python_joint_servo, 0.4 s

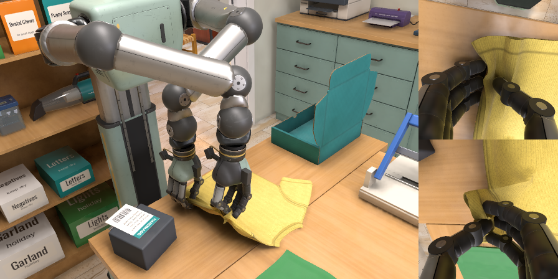R joints 104 9 -122 70 -73 18 60, 622 -124 94, 1 -14 -99, -1 99 -14, 0, tips 0 -4 141, 23 2 144, 0 13 147, -23 2 144. L joints 95 -10 -113 84 -65 7 99, 450 -123 21, 0 -4 -100, -8 100 -4, 9, tips 0 15 145, 23 -13 147, 0 -13 147, -23 -13 147. Torso joints 790. Base. Camera 1128 -559 706, -67 52 -52, 65 76 -7
right.servo_j([1.814, 0.152, -2.128, 1.230, -1.280, 0.320, 1.043])
right.gripper.move(0.000)
right.move_thumb(0.000, -0.004, 0.141)
right.move_index(0.023, 0.002, 0.144)
right.move_middle(0.000, 0.013, 0.147)
right.move_ring(-0.023, 0.002, 0.144)
left.servo_j([1.653, -0.168, -1.976, 1.460, -1.126, 0.119, 1.722])
left.gripper.move(0.009)
left.move_thumb(0.000, 0.015, 0.145)
left.move_index(0.023, -0.013, 0.147)
left.move_middle(0.000, -0.013, 0.147)
left.move_ring(-0.023, -0.013, 0.147)
torso.move(0.790)
base.move(0.000, 0.000, 0.000)

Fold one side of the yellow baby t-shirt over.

right.servo_j([1.811, 0.135, -2.125, 1.217, -1.281, 0.324, 1.036])
right.move_thumb(0.000, 0.003, 0.138)
right.move_index(0.023, 0.002, 0.143)
right.move_middle(0.000, 0.001, 0.143)
right.move_ring(-0.023, 0.002, 0.143)
left.servo_j([1.658, -0.129, -1.958, 1.500, -1.111, 0.112, 1.719])
left.gripper.move(0.000)
left.move_thumb(0.000, -0.002, 0.138)
left.move_index(0.023, -0.004, 0.144)
left.move_middle(0.000, -0.003, 0.143)
left.move_ring(-0.023, -0.004, 0.144)
